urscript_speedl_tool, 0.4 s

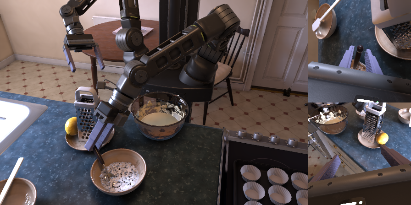R -266 477 902, 37 58 -73, -79 -21 -57, 110. L -190 565 554, -53 75 -40, 39 63 67, 30. Camera 1551, 0 59 81, 100 0 0

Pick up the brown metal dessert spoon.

speedl(in_tool([0.000, 0.000, 0.000, 0.00, 0.00, 0.00]), a=5) # right
rq_move(0) # right
speedl(in_tool([0.001, 0.001, 0.005, 0.01, -0.01, 0.01]), a=5) # left
rq_move(254) # left
